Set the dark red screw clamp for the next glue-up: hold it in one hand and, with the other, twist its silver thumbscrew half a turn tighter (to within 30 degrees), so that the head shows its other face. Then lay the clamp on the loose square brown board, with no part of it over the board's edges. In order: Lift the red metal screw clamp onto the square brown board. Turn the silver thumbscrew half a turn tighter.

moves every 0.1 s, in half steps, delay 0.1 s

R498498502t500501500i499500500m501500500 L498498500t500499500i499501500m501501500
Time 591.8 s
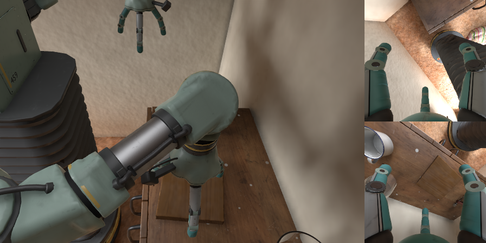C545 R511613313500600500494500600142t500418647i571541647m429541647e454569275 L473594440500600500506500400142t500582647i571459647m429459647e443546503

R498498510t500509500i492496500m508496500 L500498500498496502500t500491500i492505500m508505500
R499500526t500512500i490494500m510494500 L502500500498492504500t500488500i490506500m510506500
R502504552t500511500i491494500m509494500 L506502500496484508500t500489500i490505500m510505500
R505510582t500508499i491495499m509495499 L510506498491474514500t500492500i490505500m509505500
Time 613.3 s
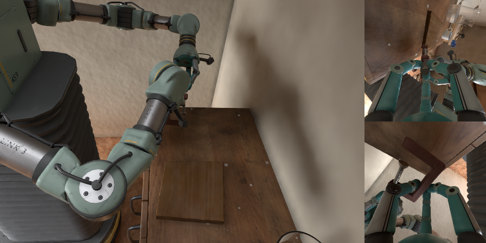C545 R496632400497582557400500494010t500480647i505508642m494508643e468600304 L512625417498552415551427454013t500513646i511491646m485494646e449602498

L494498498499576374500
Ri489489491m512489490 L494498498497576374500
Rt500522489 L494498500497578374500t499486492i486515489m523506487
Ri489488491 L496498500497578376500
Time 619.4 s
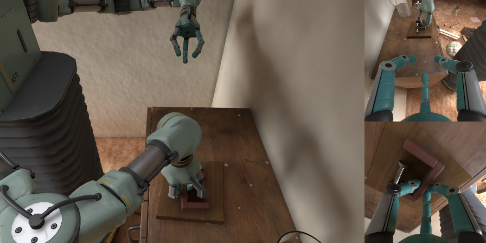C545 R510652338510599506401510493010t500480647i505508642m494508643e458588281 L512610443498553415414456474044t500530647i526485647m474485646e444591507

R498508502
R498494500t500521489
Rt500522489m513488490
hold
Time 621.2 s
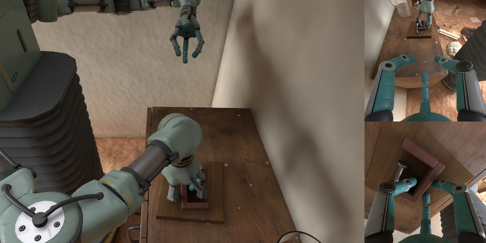C545 R510653338510599506401510494038t500470647i520514645m478514646e458588281 L512610443498553415414456474044t500530647i526485647m474485646e444591507

Ri506501502m497501501
Ri507502502
R498488498
R498470498i507502502m499500500
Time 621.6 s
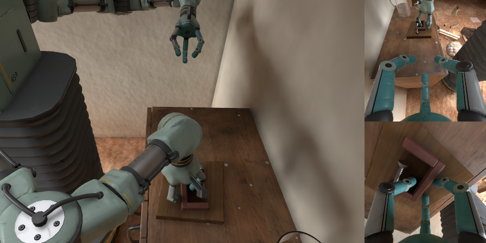C545 R510652338509599506401510494042t500470647i524514646m475515647e458588281 L511610443498553415414456474044t500530647i526485647m474485646e444591507

R490436498
R482400499i500500499
R466378499i498499499
R450370498
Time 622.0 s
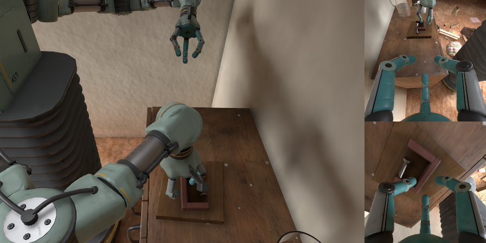C545 R508640338510599506401510494045t500470647i528515647m474515647e458581279 L512610443498553415414456474044t500530647i526485647m474485646e444591507

R444386498i498500500
R448412498
R462444498
R478470499
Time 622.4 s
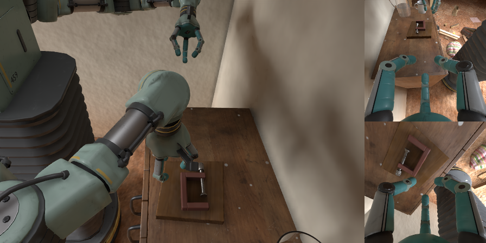C545 R501625338510599506401510494044t500470647i526515647m474515647e455574276 L511609443498553415414456474044t500530647i526485647m474485646e444591507

hold
hold
hold
hold
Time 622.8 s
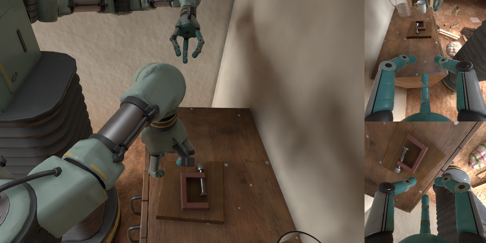C545 R499623338510599506401510494044t500470647i526515647m474515647e455572275 L512610443498553415414456474044t500530647i526485647m474485646e444591507

hold
hold
hold
hold
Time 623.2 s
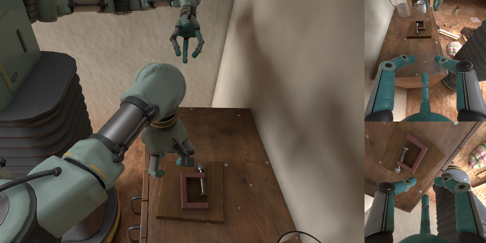C545 R499623338510599506401510494044t500470647i526515647m474515647e455572275 L512610443498553415414456474044t500530647i526485647m474485646e444591507

hold
hold
hold
hold
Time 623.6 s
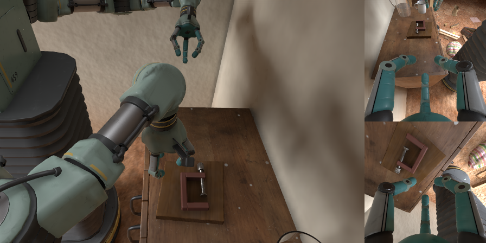C545 R499623338509599506401510494044t500470647i526515647m474515647e455572275 L512610443498553415414456474044t500530647i526485647m474485646e444591507

done
